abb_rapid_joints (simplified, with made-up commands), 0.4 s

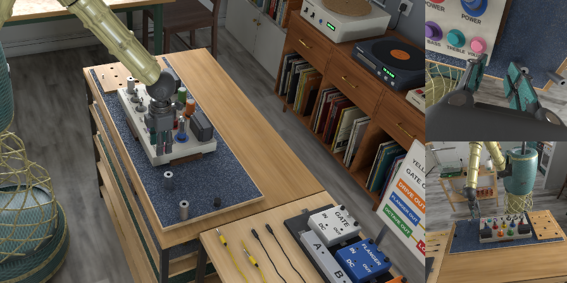R joints 155 16 -22 112 -6 -38 -25, 618 -499 137, 1 0 -100, 6 -100 0, 45. Torso joints 598. Base. Camera 305 -1494 1096, 33 67 -67, 92 -38 8
MoveAbsJ [154.9,16.1,-21.7,112.3,-6.5,-38.2,-24.7], v10, fine, tool0;
g_MoveTo 44.5;
Set_torso [597.6];
Set_base [0.0,0.0,0.0];

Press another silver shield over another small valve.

MoveAbsJ [152.7,21.7,-25.3,107.3,-9.1,-38.5,-28.7], v300, fine, tool0;
